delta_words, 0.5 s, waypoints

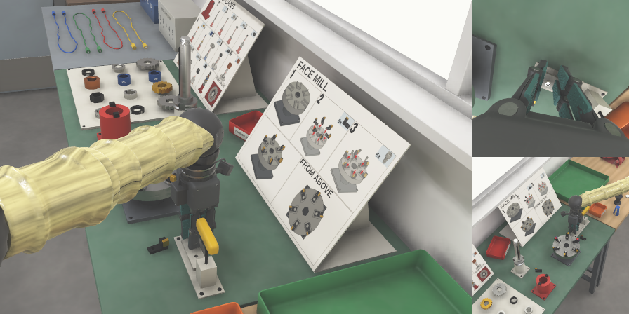R -42 669 758, 0 100 0, 48 0 -88, 22. Camera 700, 3 54 84, 100 -5 0

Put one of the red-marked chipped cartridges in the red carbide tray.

R left 6 up 29 away 3 tipaway 1 ccw 2 tipright 2
